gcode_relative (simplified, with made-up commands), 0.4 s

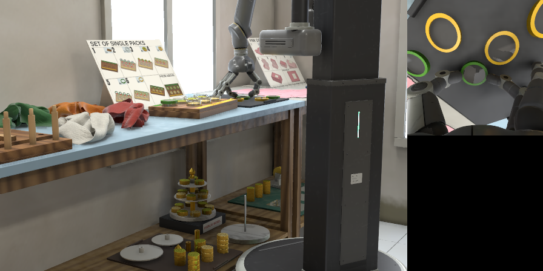R 598 -41 20, -1 -4 -100, 22 97 -4, 49, tips 0 -39 161, 30 120 161, 0 33 160, -30 120 161. Base. Camera -1518 1248 277, 87 -45 -17, -46 -89 -1

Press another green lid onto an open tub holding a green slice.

G91 G1 X-2.4 Y3.8 Z25.5 A0.4 B-0.2 C0.0 S34.2
M100 (thumb) 0.0 1.8 -1.5
M100 (index) 0.0 -10.0 6.2
M100 (middle) 0.0 -1.0 0.3
M100 (ring) 0.0 -10.2 6.2
